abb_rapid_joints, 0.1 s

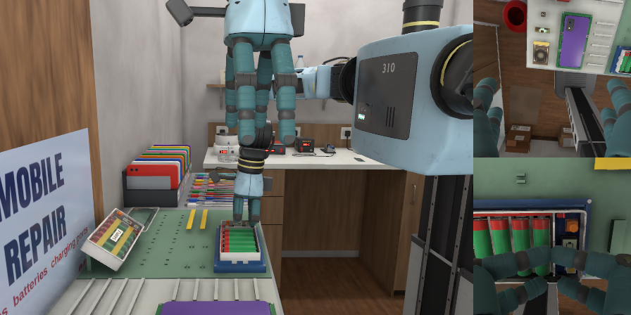R joints 89 43 -113 127 -111 72 3, 358 -122 36, 10 -1 -99, -9 -100 0, 0, tips 19 -7 108, 19 6 107, -19 13 110, -19 -13 110. L joints 119 62 -93 113 -68 106 -37, 402 250 314, 0 0 -100, 0 -100 0, 112, tips 19 66 131, 19 -66 131, -19 -66 131, -19 66 131. Torso joints 785. Base. Camera 467 617 351, -12 -97 -20, -99 12 1
T_ROB_R: MoveAbsJ [88.9,43.3,-112.5,127.0,-111.3,72.4,3.5], vmax, fine, tool0;
T_ROB_R: g_MoveTo 0.0;
T_ROB_R: Set_thumb [18.5,-6.6,107.6];
T_ROB_R: Set_index [18.6,5.6,107.1];
T_ROB_R: Set_middle [-18.6,12.6,109.9];
T_ROB_R: Set_ring [-18.6,-12.8,110.0];
T_ROB_L: MoveAbsJ [119.1,62.3,-93.0,112.7,-68.3,105.5,-37.0], vmax, fine, tool0;
T_ROB_L: g_MoveTo 111.7;
T_ROB_L: Set_thumb [18.6,66.1,131.0];
T_ROB_L: Set_index [18.6,-66.1,131.0];
T_ROB_L: Set_middle [-18.6,-66.1,131.0];
T_ROB_L: Set_ring [-18.6,66.1,131.0];
Set_torso [785.2];
Set_base [0.0,0.0,0.0];

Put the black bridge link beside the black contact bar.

T_ROB_R: MoveAbsJ [88.4,43.4,-113.0,127.0,-112.2,72.0,3.7], vmax, fine, tool0;
T_ROB_R: Set_thumb [18.5,-6.6,108.6];
T_ROB_R: Set_index [18.6,7.0,107.3];
T_ROB_R: Set_middle [-18.6,8.6,107.0];
T_ROB_R: Set_ring [-18.6,-8.8,107.1];
